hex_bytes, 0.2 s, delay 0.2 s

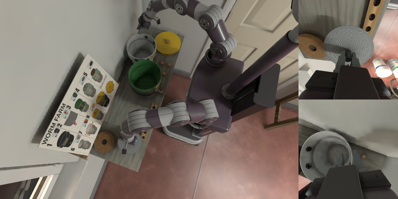R -90 1073 879, -49 87 -9, -19 0 98, 30. L -151 1190 86, -7 99 -13, 92 1 -40, 21. Base. Camera 1310, -2 95 30, 100 2 0

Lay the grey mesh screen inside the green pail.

800800800800800800AE099779662881780386FFFF800800800
